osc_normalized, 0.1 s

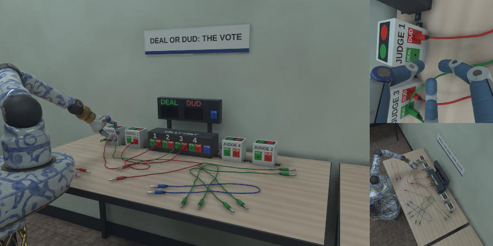R 650 129 91, 63 -36 -69, -59 36 -73, 24, tips 0 -20 147, 18 10 147, -17 10 147. Base. Camera -569 -875 489, 88 43 -21, 44 -90 -2

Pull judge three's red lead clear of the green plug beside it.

[0.025, 0.100, -0.037, 0.017, 0.033, -0.032, 0.66, 0.000, 0.000, 0.000, 0.000, 0.000, 0.000, 0.000, 0.000, 0.000, 0.000, 0.000, 0.000]
